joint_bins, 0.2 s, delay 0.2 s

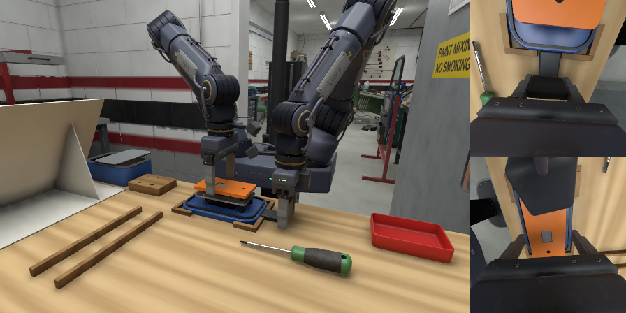R joints -9 45 29 99 -43 61 -29, 430 -10 953, 0 0 -100, 100 0 0, 96. L joints -6 36 2 111 -33 41 -55, 428 159 897, 0 0 -100, -100 0 0, 64. Torso joints 539. Base. Camera 982 274 1198, -88 -39 -28, -41 91 1

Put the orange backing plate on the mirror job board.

128 128 128 128 128 128 128 130 128 128 128 128 128 128 128 125 128 128 128 128
